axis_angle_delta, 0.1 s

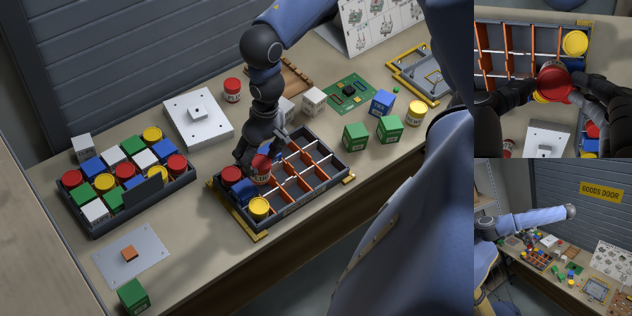R 505 -295 176, 0 1 -100, 39 92 1, 46, tips 0 -35 176, 15 35 178, -15 34 178. Base. Camera 125 452 1268, 32 -52 -79, -85 -52 0

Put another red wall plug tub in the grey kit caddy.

position: -1.4 -4.4 -0.5; rotation: -0.81 0.58 -0.01 0.4; gripper: 3.1; thumb: 0.0 0.9 -0.2; index: 0.0 -0.8 -0.2; middle: 0.0 -0.7 -0.1
base: 0.0 0.0 0.0
